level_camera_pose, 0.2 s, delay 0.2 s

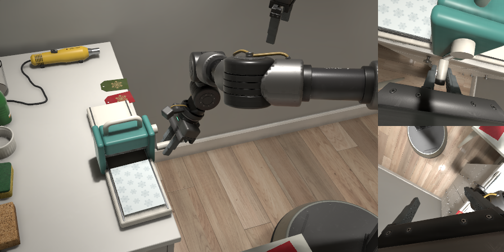R 259 567 924, 0 100 0, -44 0 -90, 110. L -14 900 802, -47 87 -18, -36 0 93, 23. Camera 924, 4 71 70, 100 -6 0
R565642481500600500456500410110 L497725451453587482464500593023

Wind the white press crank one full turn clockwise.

L500721441453587482464500593019
